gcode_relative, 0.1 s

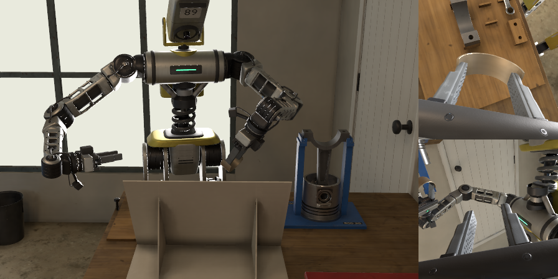R 348 -261 191, -34 94 0, -94 -34 -9, 36. L 483 106 208, -36 -42 -83, -77 64 1, 58. Base. Camera 1928 -198 737, -94 15 -30, 15 99 0

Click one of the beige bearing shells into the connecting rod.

T2 G91 G1 X12.5 Y15.8 Z14.4 A2.5 B2.5 C8.9 S59.6
